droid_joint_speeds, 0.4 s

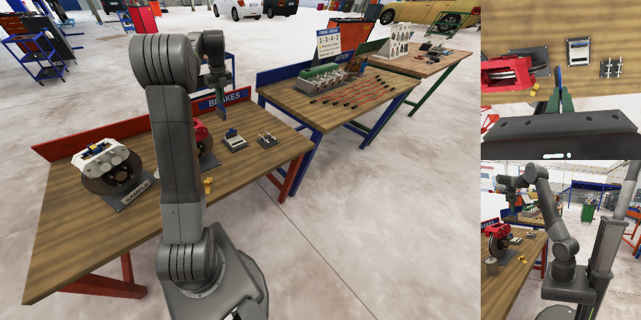R joints 33 41 46 0 93 -30, 534 -388 352, 0 0 -100, -5 -100 0, 4. Torso joints 509. Base. Head -36 47. Camera -103 -48 713, 55 -40 -73, -58 -81 0

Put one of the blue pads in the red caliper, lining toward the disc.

[-0.08, -0.12, 0.04, 0.00, 0.08, 0.79, 1.00, 0.000, 0.000, 0.000, 0.000, 0.00, 0.00]
